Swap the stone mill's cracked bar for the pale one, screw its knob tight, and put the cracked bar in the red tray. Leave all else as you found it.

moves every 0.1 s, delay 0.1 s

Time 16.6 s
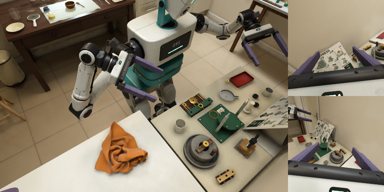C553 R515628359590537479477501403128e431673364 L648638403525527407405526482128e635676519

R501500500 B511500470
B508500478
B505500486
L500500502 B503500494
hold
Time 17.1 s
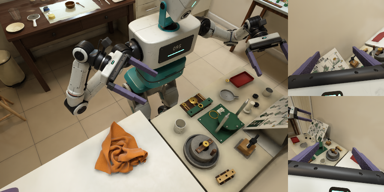C553 R509628356588537471468501405128e424673369 L645638388516527405404526491128e644676502

hold
hold
hold
R501500500
hold
hold
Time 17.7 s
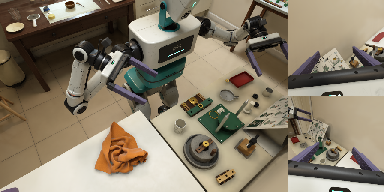C553 R509628356588537471468501405128e424673369 L646638389516527405404526491128e644676502

hold
R502503498503498498490 L495503496505501498460
R504505496506497497500 L489506492510502496460
R504507494508496496500 L485508487512503495460
R505508494508495495500 L483510486512502496500e517469481
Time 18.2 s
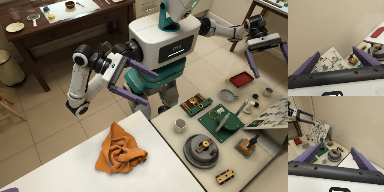C553 R510629354590536476471507404118e425676370 L642640386516535408405530496128e648669502

R506509493508495495500 L482511485511502496460e513488463
R507510491510495495500 L476513479512504496460e510497445
R508513489512494495500 L469516474514505496464
R509516486513493495500 L464518470516506495500
R511519483514493496500 L462520469517506494500
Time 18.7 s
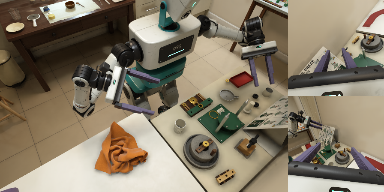C553 R514636350595531493484529406118e429684373 L629648375514556418408537510046e654660479

R513523479515494497500 L462522470517507494500
R515527476515494500500 L462523471517507495500e484483442
R517531473514496504500 L463524471517508496500e483476451
R517534470512498507500 L463525471517508497500e481475456
R516534468508500511500 L464526473517508497500e478475459
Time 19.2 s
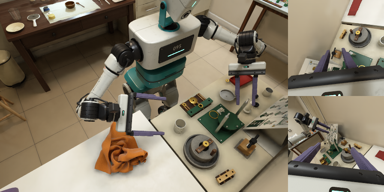C553 R522650337595530512494554416118e432686372 L609660358511579439415539535046e648650444

R515534468505501515500 L465527473516509498500e474481462
R514532470502503517500 L466528473516509499500e468490461
R512529473499504517500 L465531474516510499500
R509526475497505517500 L466533475516510500500
R508521476496506517500 L468532476515510501500
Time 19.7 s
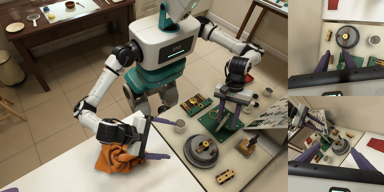C553 R530668321583555513476555420118e435677360 L590676343507594467424526560046e631642421

R507521479495506517500 L471535480515510501500
R506520480494506516500 L475535483515510502500
R506518480494506515500 L482529488514509502500
R505517481494505515500 L489520493512508502500
R505516483493505515500 L494511497508514502500
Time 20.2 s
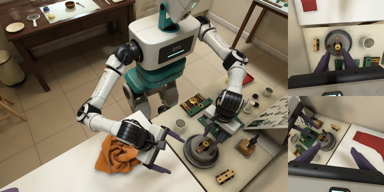C553 R534680310563578499454536419118e443669351 L577693334502600496436505577046e606641406

R504515483492506515500 L497505499503524501500
R504515484492506515500 L500501499500532501500
R504514484492505514500 L500500499499537501500
R503511486493504512500 L500500500499535500500
R501508490495504509500 L500500500500529500500
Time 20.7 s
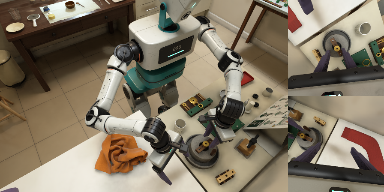C553 R537688301538591482439510421118e454666345 L576695334500600500485500599046e600640404

R501505494496503505500 L500500500500519500500
R501502498498501502500
R500500500
hold
hold
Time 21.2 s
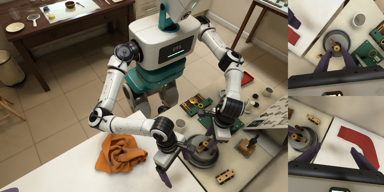C553 R537690299531592477436502423118e458665344 L576695334500600500508500600046e600639404

L500504500
L500511501
L500519502
L500525502
L500525502
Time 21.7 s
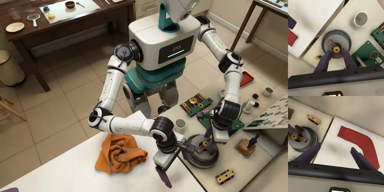C553 R537690299531592477437502423118e458665344 L576701334500600500507500600046e601642404

L500519501
L500511501
L500505500
hold
L500500500500500500460
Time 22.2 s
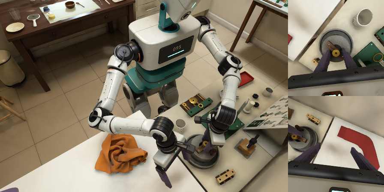C553 R537690299531592477437502423118e458665344 L576708335500600500507500600046e602647405

L500499500500500500460
L500500500500500500460
L500500500500500500460
hold
L500500500500492500500
L500500500500479500500
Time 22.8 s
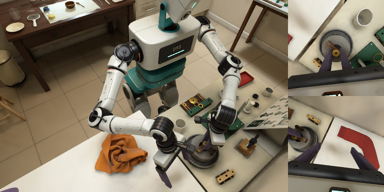C553 R537690299531592477437502423118e458665344 L576708335500600500507500600027e602647405

L500500500500465500500
L500500500500453500500e498506501
L500500500500448500500
L500500500500446500500
L500500500499446500500
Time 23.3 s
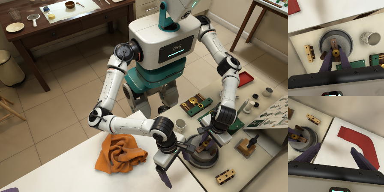C553 R537690299531592477437502423118e458664344 L576708335500600500442500581025e602648405

L500500500499447500500
L500500500500447500500
L500500499500446500500
L500500499499446500500
L500500499499447500500
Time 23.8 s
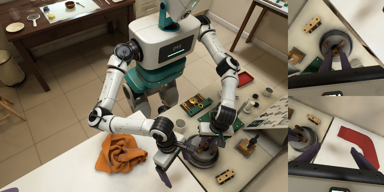C553 R537690299531592477437502423118e458665344 L576708335500600501400500493025e601650405

L500500500499447500500
L500500500499447500500e499507500
L500500500500447500500
L500500499500446500500
L500500500500446500500
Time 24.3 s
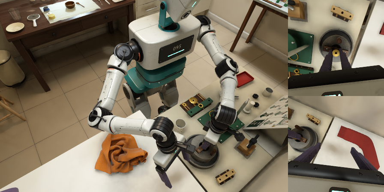C553 R537690299531592477437502423118e458664344 L576708335500600500453500412025e600652405

L500500500499447500500
L500500500500447500500
L500500500500447500500e500499500
L500500500499452500500
L500500500500461500500
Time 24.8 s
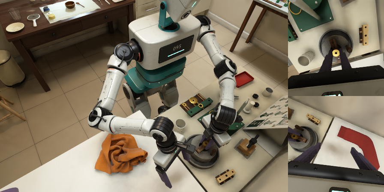C553 R537690299531592477437502423118e458665344 L576708335500600500550500414025e600653405

L500500500500475500500
L500500500499489500500
hold
L500500500500500500500
hold
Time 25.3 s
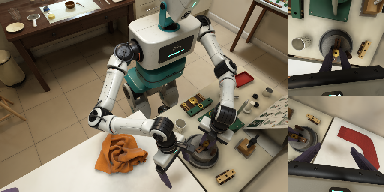C553 R537690299531592477437502423118e458665344 L576708335500600500580500440025e599653405

hold
L500500500500500500515
hold
hold
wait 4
L500500500500509500500
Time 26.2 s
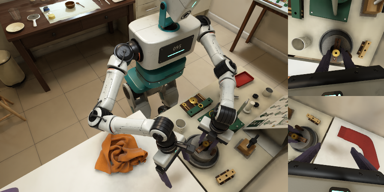C553 R537690299531592477437502423118e458665344 L576708335500600500580500440040e599653405

L500500500500523500500
L500500500500536500500
L500500500500547500500
L500499500500553500500
L500499500500554500500
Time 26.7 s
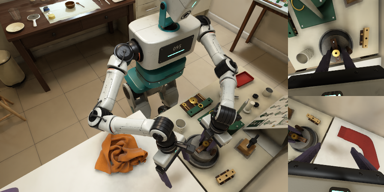C553 R537690299531592477437502423118e458665344 L576708335500600500541500409040e600652405

L500500500500555500500
L500500500500555500500
L500500499500554500500
L500500500500554500500
L500500500500555500500
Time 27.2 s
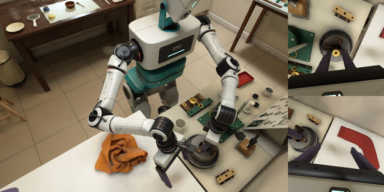C553 R537690299531592477437502423118e458665344 L576708335500600500442500419040e601649405

L500500500500555500500e502500502
L500500500500555500500
L500500500500555500500
L501500499500554500500
L500500500500554500500
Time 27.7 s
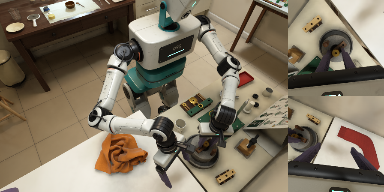C553 R537690299531592477437502423118e458664344 L576708335500600500400500510040e602648405

L500500500500555500500
L500500500500555500500
L500500500500554500500
L500500500501554500500
L500500500501555500500
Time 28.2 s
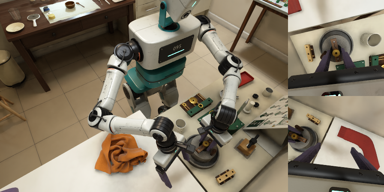C553 R537690299531592477437502423118e458664344 L576708335500600500458500591040e603646405

L499500500500555500500
L500500500500555500500e500501500
L500500500500554500500
L500500500500554500500
L501499500500555500500
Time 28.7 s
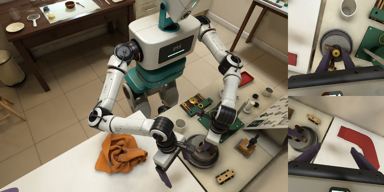C553 R537690299531592477437502423118e458665344 L576708335500600500557500582040e603646405

L500500500500549500500
L500500500500540499500
L500500500500526499500
L499500500500511500500
hold
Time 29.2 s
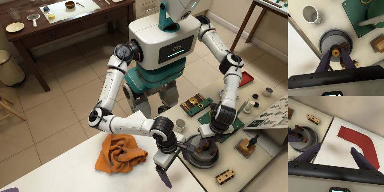C553 R537690299531592477437502423118e458665344 L576708335500600500599500516040e603644405

L500500500500499500460
hold
hold
hold
hold
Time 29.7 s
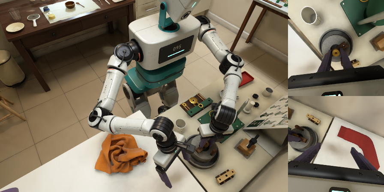C553 R537690299531592477437502423118e458665344 L576708335500600500599500514026e603644405

hold
hold
L500500500500492500500
L500500500500478500500
L500500500500464500500
L500500500500453501500
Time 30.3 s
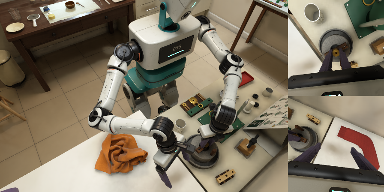C553 R537690299531592477437502423118e458665344 L576708335500600500596500530025e603644405

L500500500500447501500
L500500500500445500500e498505500
L500500500500445500500
L500500500499445501500
L499500500499446500500
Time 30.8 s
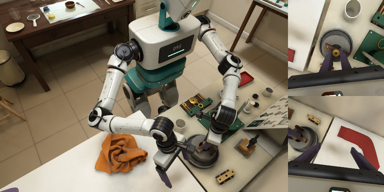C553 R537690299531592477437502423118e458664344 L576708335500600501529499596025e602646405

L499500500500446500500
L499500500499445501500
L500500500499445500500
L500500500500445500500
L500500499499445500500
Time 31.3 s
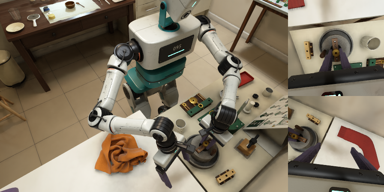C553 R537690299531592477437502423118e458664344 L576708335500600500432500573025e602647405

L500500499499446500500
L500500499499446500500e499506500
L500500499499445500500
L500500499499445500500
L500500499499445500500
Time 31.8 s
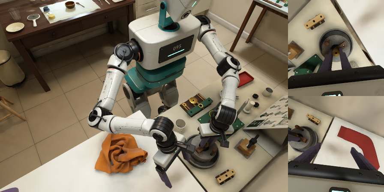C553 R537690299531592477437502423118e458664344 L576708335500600500402500479025e602649405

L500500499499445500500
L500500499500445500500
L500500499500445500500
L500500499499446500500
L501500500500446500500
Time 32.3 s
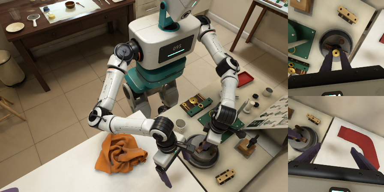C553 R537690299531592477437502423118e458664344 L576708335500600500470500405025e601650405

L501500500500445500500e497506499
L501500500500445500500
L500499500500451500500
L500499500500460500500
L500500500500474500500
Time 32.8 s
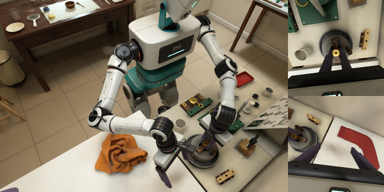C553 R537690299531592477437502423118e458665344 L576708335500600500564500423025e600653405

hold
L500500500500498500500
hold
L500500500500500500515
hold
hold
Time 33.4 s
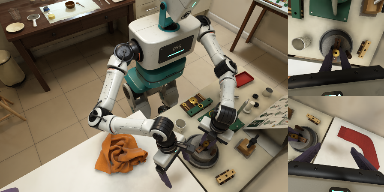C553 R537690299531592477437502423118e458665344 L576708335500600500580500440025e600653405

hold
hold
L500500500500509500500
L500500500500522500500
L501499500500536500500
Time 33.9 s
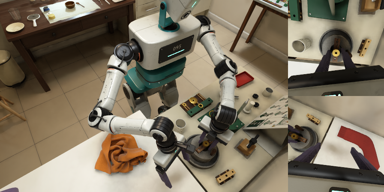C553 R537690299531592477437502423118e458665344 L576708335500600500573500432040e600653405

L501500500500547500500
L500500500500553500500
L499500500500555500500
L500500500500554500500
L500500500499554500500
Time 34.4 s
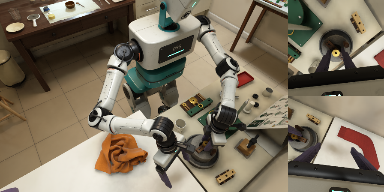C553 R537690299531592477437502423118e458665344 L576708335500600500490500401040e601650405

L500500500499555500500
L500500500500555500500
L500500500500555500500e499500499
L500500500500555500500
L500500500500554500500
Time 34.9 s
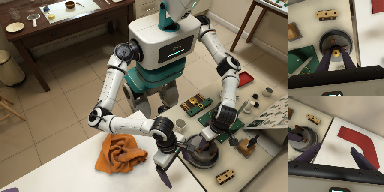C553 R537690299531592477437502423118e458664344 L576708335500600500409500459040e602649405

L500500500500554500500
L500500500500555500500
L500500500500555500500
L500500500500554500500
L501500500500554500500
